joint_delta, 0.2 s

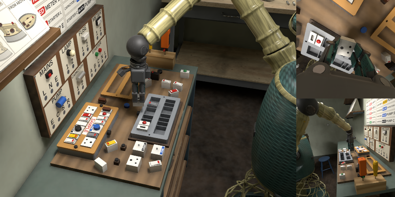R joints 140 19 46 105 -46 -63 40, 685 -18 134, 0 1 -100, 26 -97 -1, 43. Torso joints 466. Camera 329 1011 965, 23 -75 -62, -96 -29 -1

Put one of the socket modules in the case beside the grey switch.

R533490457518533529651487 T501
